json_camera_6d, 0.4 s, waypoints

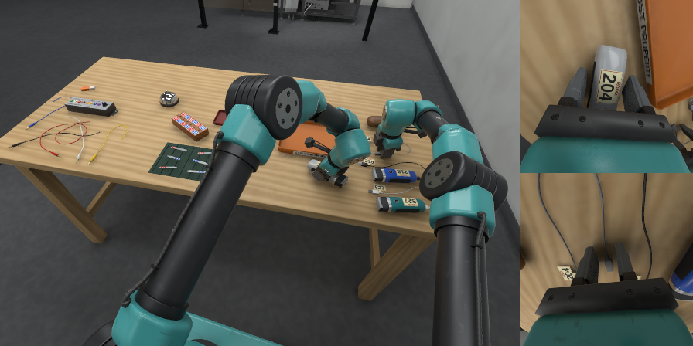R 463 -81 998, 16 57 81, 8 81 -58, 30. L 217 -13 929, -24 31 92, 63 -67 38, 58. Camera 718, 0 -66 -76
{"right": {"position": [0.463, -0.081, 0.998], "rotation": [0.984, -0.156, -0.083, 0.079, 0.808, -0.584], "gripper": 0.030}, "left": {"position": [0.217, -0.013, 0.929], "rotation": [-0.737, -0.675, 0.035, 0.634, -0.672, 0.384], "gripper": 0.058}}

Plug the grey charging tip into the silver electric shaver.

{"right": {"position": [0.463, -0.080, 0.999], "rotation": [0.984, -0.156, -0.085, 0.078, 0.810, -0.581], "gripper": 0.000}, "left": {"position": [0.217, -0.014, 0.929], "rotation": [-0.737, -0.675, 0.035, 0.633, -0.672, 0.384], "gripper": 0.031}}
